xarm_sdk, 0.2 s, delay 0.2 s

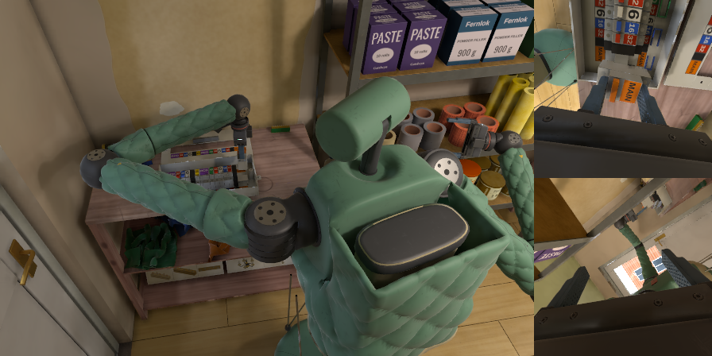R 281 -516 273, 50 86 5, -31 23 -92, 110. L 633 133 153, 0 0 -100, 94 -34 0, 44. Base. Camera -461 454 1139, 66 -26 -71, -38 -92 -2
right.set_servo_cartesian([281.2, -516.5, 273.5, -86.8, 22.3, -28.9])
right.set_gripper_position(850)
left.set_servo_cartesian([633.3, 133.1, 153.3, 180.0, -0.1, 70.4])
left.set_gripper_position(340)
base.move(0.0, 0.0, 0.0)

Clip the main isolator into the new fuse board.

right.set_servo_cartesian([281.8, -517.2, 271.8, -86.9, 22.4, -28.9])
left.set_servo_cartesian([630.3, 138.3, 152.2, 180.2, -0.1, 76.2])
left.set_gripper_position(248)
base.move(-0.1, 0.0, 0.0)
